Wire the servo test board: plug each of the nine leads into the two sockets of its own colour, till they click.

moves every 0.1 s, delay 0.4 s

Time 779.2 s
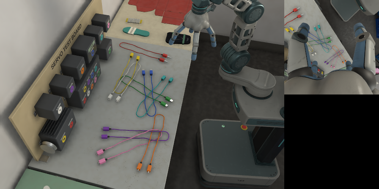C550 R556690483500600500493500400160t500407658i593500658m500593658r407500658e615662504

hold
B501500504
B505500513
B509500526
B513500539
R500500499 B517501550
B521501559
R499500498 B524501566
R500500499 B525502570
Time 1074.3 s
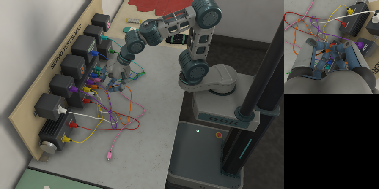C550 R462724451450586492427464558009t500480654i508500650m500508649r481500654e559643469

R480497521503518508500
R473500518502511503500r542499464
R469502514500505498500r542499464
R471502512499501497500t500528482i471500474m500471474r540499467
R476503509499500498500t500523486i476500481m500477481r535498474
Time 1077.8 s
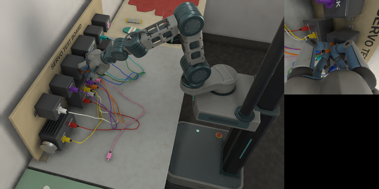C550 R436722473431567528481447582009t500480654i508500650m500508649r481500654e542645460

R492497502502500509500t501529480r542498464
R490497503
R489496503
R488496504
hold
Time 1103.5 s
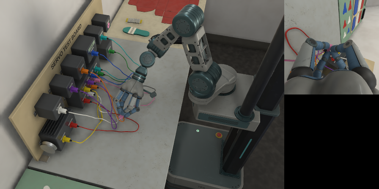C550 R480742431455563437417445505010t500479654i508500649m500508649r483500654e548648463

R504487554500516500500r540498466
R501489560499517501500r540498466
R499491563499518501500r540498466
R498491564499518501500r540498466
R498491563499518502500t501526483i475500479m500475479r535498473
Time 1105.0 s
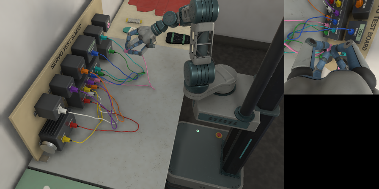C550 R483725524419558497457443570013t500478655i510500650m500510650r482500654e559647480

R488495544501513502500t501531479i470500472m500470472r540497466
R478498532501508501500t501530479r540497466
R470501520500504500500i470500473m500470473r540497467
R470503511t501530480r540497467
R473502507t501530480r540497467
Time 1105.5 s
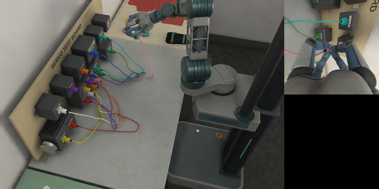C550 R481721552419555519479441578011t500479654i508500649m500508649r483500654e556648487

R479502505t501530480r539497467
R484502503t501530480r539496467
R491501502t501528481i472500476m500472476r537496470
Rt501524486i478500483m500478483r531496478
Rt501519490i484500489m500484489r525495484
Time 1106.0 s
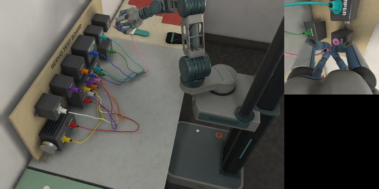C550 R468721561420555523483442579010t500479654i508500649m500508649r483500654e550651495

Rt501514493i491500494m500491494r517495490
Rt501513494i493500496m500493496r515495492
Rt501514494r515495492
R499499500501500500500t501514493r516495491e500503496
R496498500501500501500t501514493r516495491
R495497500501501501500t501514493r516495492
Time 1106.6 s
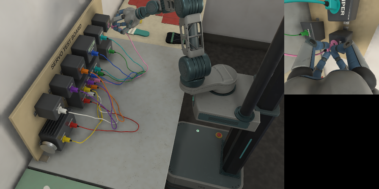C550 R464722562420555524483441579012t500478654i509500650m500509650r482500654e548652496

R496499501t501514493r516494492
R496500501t501514493r516494492
R495499501t501514493r516494491
R494499502t501516492i489500493m500489493r519495489
R493500502t501516492r519495489
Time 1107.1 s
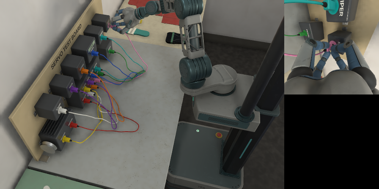C550 R463721562419554525484440579013t500478655i510500650m500510650r482500654e547653495

R493501502t501519489i485500489m500485489r524495485
R492501502t501522487i480500485m500480485r529495481
R492501502t501525484i476500481m500476481r533495476
R491500502t501528482i473500477m500473477r537496472
R491501502t501531479i470500472m500470472r540496466
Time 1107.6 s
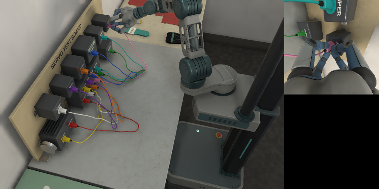C550 R461721563420554525484440579012t500479654i509500650m500510650r481500654e546653496

R491500502t500529481r542500464
Ri470500473m500470473
hold
hold
R496500501501500501500
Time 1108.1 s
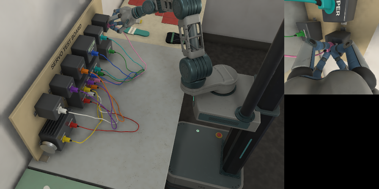C550 R460721563420555525484441579010t500480653i508500649m500508649r482500654e546654497

R500500500501500500500t500523487i476500481m500476481r533500475
R501500499500500501500t500508496i491500494m500491494r513500493
R501500499500500502500t500499500i501500500m500501500r499500500
R501501499501500503500t500497500i503500500m500503500r497500500
R502501499502500504500t500496500i504500500m500504500r496500500
R503501499501500505500t500490502i515500504m500514504r489500502
R504501499501500505500t500487503i518500506m500517506r486500503
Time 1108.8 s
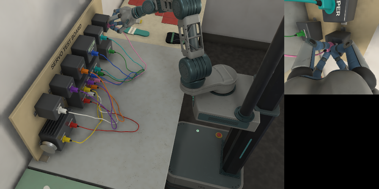C550 R460721563420554525485441579012t500478654i509500650m500509650r481500654e546653496

R506500499t500492503i517500506m500517506r487500503
R509499498501500502500t500498501i511500504m500512504r494500501
R514497496500500500500i507500502
R520496494499500497500t500504500i501500501m500501501r503500500
R527495493498500495500t500506498i491500497m500490497r510500497
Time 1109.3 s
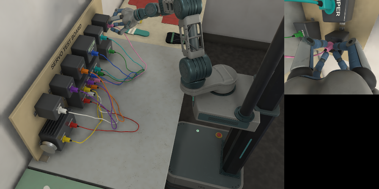C550 R461721562416548526489438578035t500468656i522500653m500522653r471500656e547654497

R534494492498500493500t500510496i483500494m500483494r517500494
R540489490497499490500t500503498i491500497m500492497r508500497
R544484488496498487500t500491501i510500501m500510501r491500501
R544482489496498485500t500483503i523500504m500523504r479500504
R541482490495498484500t500485503i522500504m500522504r480500504
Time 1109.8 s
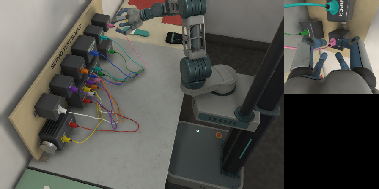C550 R470719560417550526488439578043t500468657i531500657m500530657r468500657e552651493

R535484491496498486500
R530486493497499488500i506500501m500506501
R522490494497499491500t500499500r498500500
R516493497498499493500
R508496499
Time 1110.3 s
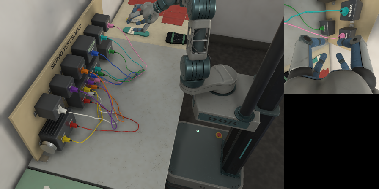C550 R492712553430569520473448581061t500459657i539500657m500539657r461500657e557645480

hold
hold
hold
hold
hold
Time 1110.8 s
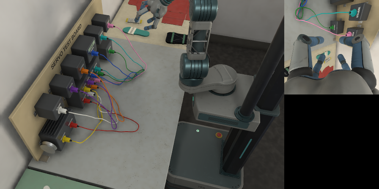C550 R503707551441579517465456582070t500456658i544500658m500544658r456500658e558644477

hold
hold
hold
hold
hold
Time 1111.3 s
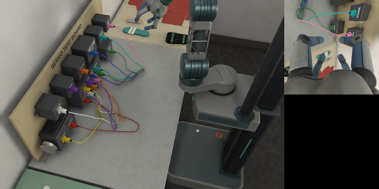C550 R503707551441579517465456583070t500456658i544500658m500544658r456500657e558644477

hold
hold
hold
hold
hold
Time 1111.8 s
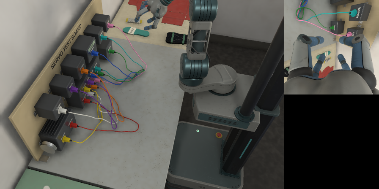C550 R503707551441579517465456583070t500456658i544500658m500544658r456500657e558644477

done
